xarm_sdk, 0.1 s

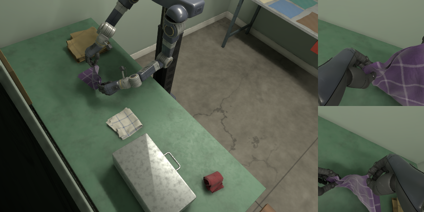R 510 -8 1017, 2 6 -100, 96 -28 1, 0, tips 16 47 121, 22 60 125, 4 53 123, -13 52 122, -27 54 110. L 517 62 896, 19 -85 -48, -98 -22 -1, 0, tips 18 -47 122, 23 -60 126, 4 -53 124, -12 -52 122, -28 -53 109. Base. Camera 946 981 2041, -44 -40 -80, -76 64 10
right.set_servo_cartesian([510.1, -7.6, 1016.9, 179.7, -3.6, 73.5])
right.set_gripper_position(0)
right.move_thumb(15.9, 46.9, 120.8)
right.move_index(21.5, 59.6, 125.4)
right.move_middle(3.9, 52.8, 123.4)
right.move_ring(-12.6, 52.3, 121.8)
right.move_little(-27.5, 54.1, 109.5)
left.set_servo_cartesian([517.4, 62.2, 896.5, -179.0, -61.1, -78.4])
left.set_gripper_position(0)
left.move_thumb(17.7, -46.8, 121.7)
left.move_index(22.6, -59.6, 126.2)
left.move_middle(4.1, -53.3, 123.6)
left.move_ring(-12.4, -51.6, 121.9)
left.move_little(-28.0, -53.1, 109.3)
base.move(0.0, 0.0, 0.0)

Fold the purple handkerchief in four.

right.set_servo_cartesian([510.1, -7.3, 1016.9, 179.7, -3.6, 73.5])
right.move_thumb(16.3, 50.4, 119.4)
right.move_index(20.8, 51.5, 122.6)
right.move_middle(4.0, 53.0, 123.2)
right.move_ring(-12.6, 52.2, 121.8)
right.move_little(-27.4, 54.1, 109.5)
left.set_servo_cartesian([513.3, 61.3, 899.6, -177.9, -61.9, -79.9])
left.move_thumb(18.9, -67.7, 110.7)
left.move_index(20.2, -40.7, 118.2)
left.move_middle(4.5, -49.5, 121.8)
left.move_little(-27.9, -53.0, 109.4)
base.move(0.0, -0.1, 0.0)
